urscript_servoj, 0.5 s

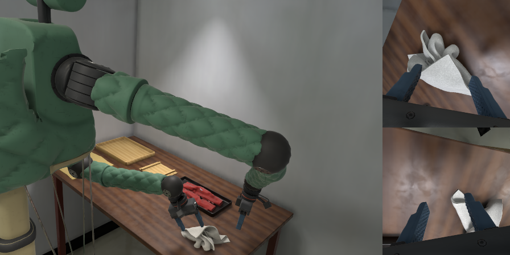R joints 70 64 -110 94 87 -60 -85, 632 -506 87, -17 7 -98, -90 -42 13, 56. L joints 20 -4 -75 94 2 -80 110, 453 -386 93, 34 -31 -89, -46 77 -45, 75. Torso joints 935. Base. Camera -443 -1088 957, 71 60 -35, 67 -74 9
servoj([1.2235, 1.1205, -1.9132, 1.6328, 1.5104, -1.0424, -1.4782]) # right
rq_move(125) # right
servoj([0.3479, -0.0748, -1.3035, 1.6434, 0.0398, -1.3968, 1.9283]) # left
rq_move(82) # left
set_torso([0.935])
set_base([0.000, 0.000, 0.0000])

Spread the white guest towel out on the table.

servoj([1.2236, 1.1210, -1.9132, 1.6336, 1.5098, -1.0420, -1.4776]) # right
servoj([0.3522, -0.0923, -1.3046, 1.5650, 0.0402, -1.3372, 1.9272]) # left
rq_move(89) # left
set_base([0.000, 0.000, 0.0004])
